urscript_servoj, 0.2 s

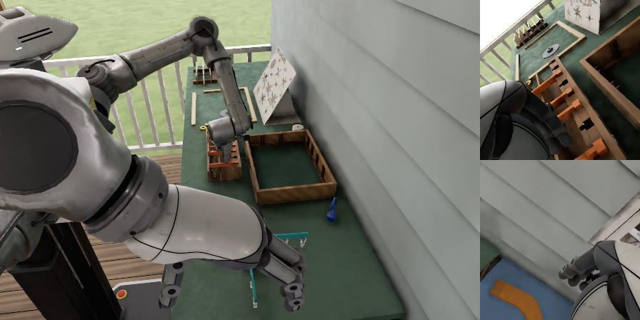R joints 5 97 44 112 99 -99 28, 444 -532 546, 0 0 -100, 100 0 0, 104, tips 9 -10 133, 25 112 135, 7 113 135, -11 113 131. L joints 95 53 -120 112 -102 86 -12, 471 313 100, 0 7 -100, 1 -100 -7, 17, tips 16 -34 134, 25 -67 135, 7 -67 135, -11 -44 71. Torso joints 772. Base. Camera 451 -729 852, 6 80 -59, 99 -10 -4
servoj([0.0944, 1.6869, 0.7599, 1.9597, 1.7261, -1.7240, 0.4946]) # right
rq_move(0) # right
set_thumb([0.009, -0.010, 0.133]) # right
set_index([0.025, 0.112, 0.135]) # right
set_middle([0.007, 0.113, 0.135]) # right
set_ring([-0.011, 0.113, 0.131]) # right
servoj([1.6557, 0.9301, -2.0965, 1.9541, -1.7789, 1.5088, -0.2020]) # left
rq_move(213) # left
set_thumb([0.016, -0.034, 0.134]) # left
set_index([0.025, -0.067, 0.135]) # left
set_middle([0.007, -0.067, 0.135]) # left
set_ring([-0.011, -0.044, 0.071]) # left
set_torso([0.772])
set_base([0.000, 0.000, 0.0000])

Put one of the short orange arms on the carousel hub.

servoj([0.0949, 1.6847, 0.7640, 1.9629, 1.7259, -1.7284, 0.4966]) # right
servoj([1.6135, 0.9022, -2.1017, 1.9321, -1.8117, 1.4919, -0.1753]) # left
